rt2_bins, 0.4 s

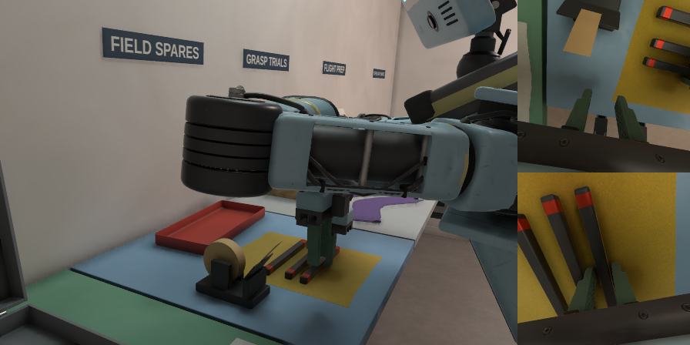R 381 2 819, 0 0 -100, -100 0 0, 24. L 327 170 904, -1 -1 -100, 1 -100 1, 34. Base. Camera 77 844 1199, 48 -85 -21, -87 -49 4

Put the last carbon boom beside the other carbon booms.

0 140 128 144 128 128 128 112 128 128 128 128 128 128 177 128 128 128
